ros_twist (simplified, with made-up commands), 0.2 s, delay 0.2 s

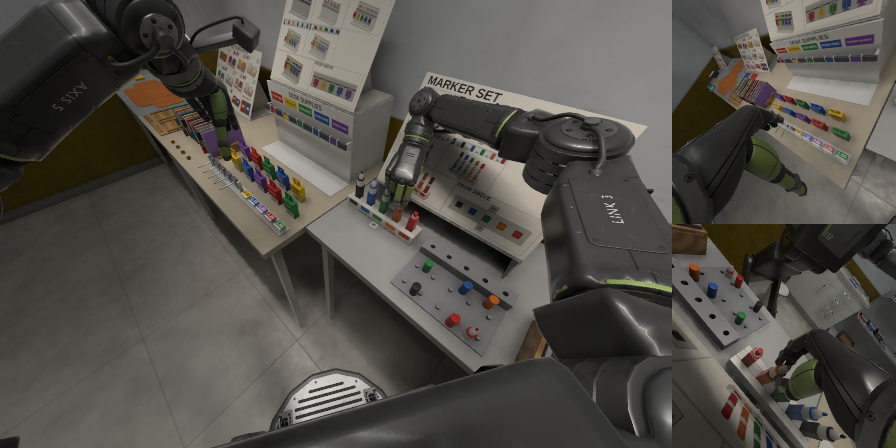R 493 -285 116, -1 2 -100, -78 62 2, 13, tips 15 33 124, 24 61 125, 6 59 125, -10 42 57, -22 41 51. L 555 98 300, 0 0 -100, -100 0 0, 96, tips 15 12 123, 21 -106 124, 4 -106 125, -13 -107 122, -28 -104 102. Base. Camera 100 -18 524, 64 -14 -76, -21 -98 0

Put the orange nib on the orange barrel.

right_twist: {linear: {x: -0.003, y: 0.000, z: -0.003}, angular: {x: 0.00, y: 0.00, z: 0.00}}
right_gripper: {position: 0.001}
right_thumb: {thumb_x: -0.005, thumb_y: 0.002, thumb_z: 0.000}
right_index: {index_x: 0.000, index_y: 0.000, index_z: 0.000}
right_middle: {middle_x: 0.000, middle_y: 0.000, middle_z: 0.000}
right_ring: {ring_x: -0.002, ring_y: 0.005, ring_z: -0.005}
right_little: {little_x: -0.002, little_y: 0.005, little_z: -0.006}
left_twist: {linear: {x: 0.000, y: 0.000, z: 0.000}, angular: {x: 0.00, y: 0.00, z: 0.00}}
left_gripper: {position: 0.096}
left_thumb: {thumb_x: 0.000, thumb_y: 0.000, thumb_z: 0.000}
left_index: {index_x: 0.000, index_y: 0.000, index_z: 0.000}
left_middle: {middle_x: 0.000, middle_y: 0.000, middle_z: 0.000}
left_ring: {ring_x: 0.000, ring_y: 0.000, ring_z: 0.000}
left_little: {little_x: 0.000, little_y: 0.000, little_z: 0.000}
cmd_vel: {linear: {x: 0.000, y: 0.000}, angular: {z: 0.00}}
